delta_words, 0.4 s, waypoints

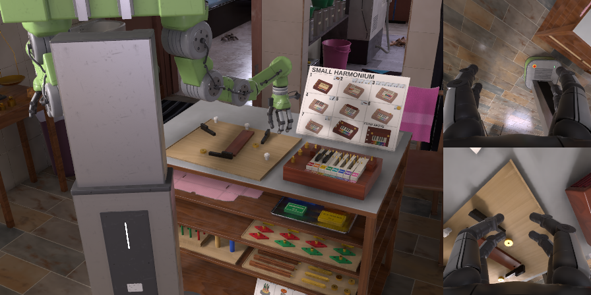R 208 846 1838, 1 100 -1, 40 -1 -92, 42, tips 18 -29 147, 18 29 147, -18 29 147, -18 -29 147. L -668 704 1734, 0 100 0, 100 0 2, 126, tips 18 74 147, 18 -74 147, -18 -74 147, -18 74 147. Base. Camera 1715, -2 45 89, 100 4 0

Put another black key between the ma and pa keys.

R left 39 down 20 away 75 ccw 40 tipleft 1 close 1t500500500i500500500m500500501r500500500 L right 0 tipaway 0 B500500500
